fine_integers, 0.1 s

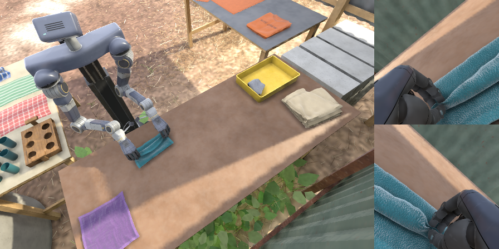R 498 -16 829, 27 4 -96, 95 13 27, 1, tips 16 42 122, 21 59 125, 4 58 125, -12 54 122, -28 56 110. L 467 193 828, 26 3 -96, -96 -10 -27, 0, tips 16 -42 122, 21 -57 125, 4 -56 124, -13 -52 122, -27 -54 109. Base. Camera 1148 82 1959, -50 22 -84, 52 85 -9
49778,-1639,82925,19389,22192,3033,125,1564,4228,12221,2112,5889,12515,398,5817,12457,-1247,5413,12173,-2784,5621,10954,46718,19282,82847,-21740,19658,-2681,0,1594,-4233,12231,2099,-5748,12542,441,-5647,12446,-1273,-5165,12193,-2738,-5413,10920,0,0,0

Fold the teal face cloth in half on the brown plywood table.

49828,-1640,82751,19553,22368,2770,0,1664,5005,11932,2015,5160,12319,413,5577,12356,-1248,5407,12174,-2773,5653,10955,46678,19306,82679,-21899,19808,-2384,0,1601,-4998,11949,2046,-4930,12246,371,-5462,12366,-1274,-5159,12194,-2730,-5409,10921,2,-6,0
